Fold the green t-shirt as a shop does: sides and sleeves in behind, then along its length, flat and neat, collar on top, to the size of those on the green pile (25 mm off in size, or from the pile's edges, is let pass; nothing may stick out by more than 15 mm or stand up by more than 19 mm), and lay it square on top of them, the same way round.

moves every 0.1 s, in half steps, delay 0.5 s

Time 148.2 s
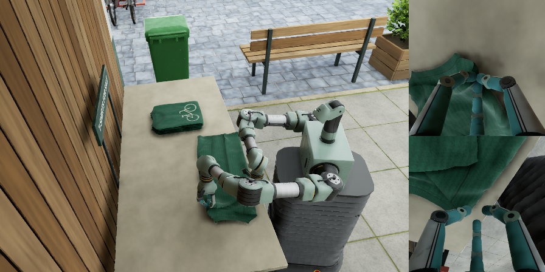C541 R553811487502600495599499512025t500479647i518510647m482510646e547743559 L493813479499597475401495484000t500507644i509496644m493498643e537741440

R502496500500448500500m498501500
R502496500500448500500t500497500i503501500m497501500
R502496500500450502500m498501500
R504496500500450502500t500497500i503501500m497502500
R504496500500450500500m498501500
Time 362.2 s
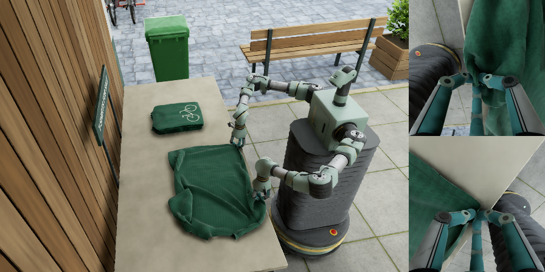C541 R541827601498600500599502517000t500490643i504504641m493504642e569751665 L561827499499600499418498443002t500511644i507496642m493496643e611748454

hold
R502496504 L504492500
R503494506 L508488499500502502500
R503490508 L510482499500504502500
R505490511500500502500 L510478497500504502500
R505490511 L512476497500506502500
R505490513 L512476497500506502500
R505488513500500502500 L514474498500506502500
R505488513 L515472496500506502500
R506488515500500502500 L519472496500508502500
R506488515 L521472496498508502500
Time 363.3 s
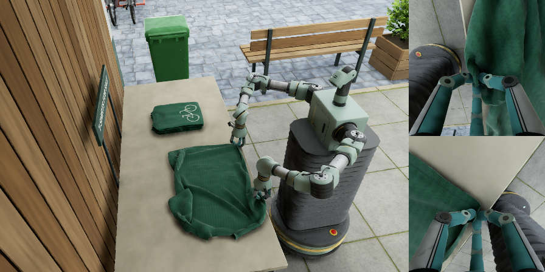C541 R542827602498600500599502517000t500490643i504504641m493504642e570751666 L562825499498600499417498444002t500511644i507496643m493496643e613747453

R508488517498500504500 L521472496498508502500
R508488517 L523472497498508502500e515478492
R508490517 L525472497500508502500
R508490517500500502500 L524472499500510502500
R510492517 L526472499500510502500
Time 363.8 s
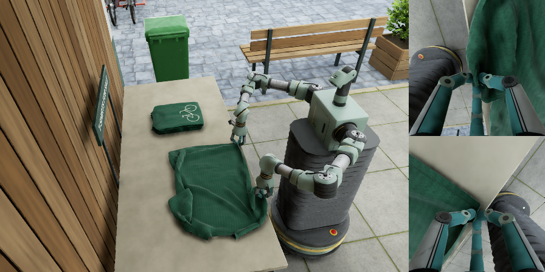C541 R542825605497600500599503517000t500490643i504504641m493504642e571750668 L565821498497600499415497448002t500511644i507496643m493496643e615745451

R512492517500500502500 L528472499500512502500
R512492519500500502500 L532474498500512502500
R514490520 L534474498500514502500
R514492522500500502500 L536474498498514502500
R514492520 L536476500498514502500
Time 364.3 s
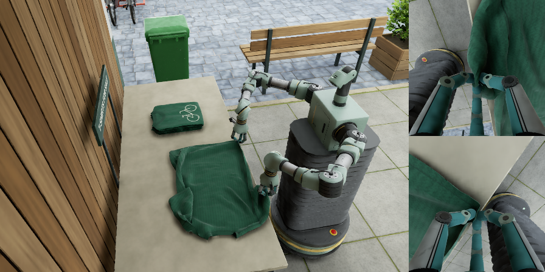C541 R543823608495600499598505517000t500490643i504504641m493504642e573749672 L569816497495600498412495453002t500511644i507496643m493496643e619741449

R514492520500500502500 L538476500498514502500
R514492520500500504500 L538478500500514502500
R516492518 L540478503500514502500
R518494518 L540478503500514502500
R518494516 L540480504500512500500
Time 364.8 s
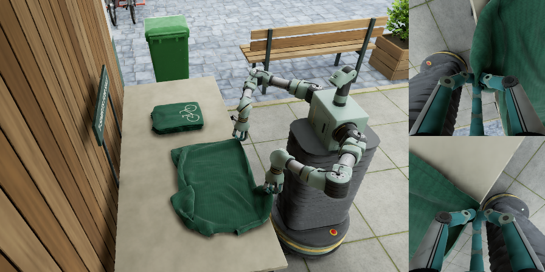C541 R545822611494600499598506517000t500490643i504504641m493504642e575748676 L575811497494600498408494461002t500511644i507496643m493496643e624738446

R518494516 L538482504500512500500
R516494516 L536482506498512500500
R517496514 L536482506498512500500
R517496512 L536484506498512500500
R519496512 L536484506500512500500
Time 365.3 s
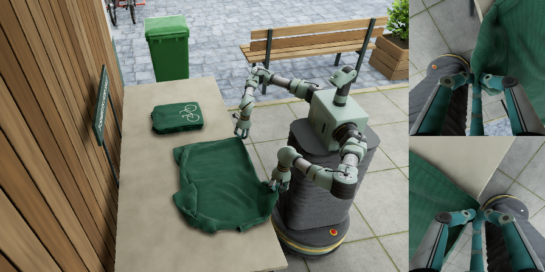C541 R548821615492600498598508517000t500490643i504504641m493504642e578747680 L582807497492600498405492470002t500511644i507496643m492496643e629736443

R519494512 L534486506500510500500
R517494510 L534486506500510500500
R517496510 L532488506498510500500
R517496508 L532488506498510500500m525514480
R517496508 L530490505498508500500
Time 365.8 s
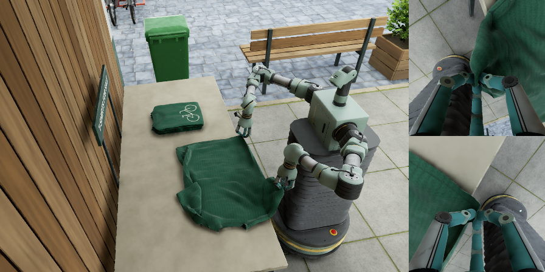C541 R551821618492600498598508517000t500490643i504504641m493504642e580747683 L589804498492600498403492478002t500511644i507496643m492496643e633735442

R515496508500500502500 L528490505500508500500
R515496508 L526492505500508500500
R513496506 L526492505500508500500
R513496506 L524492505
R511498505 L520492504500506500500e506490501
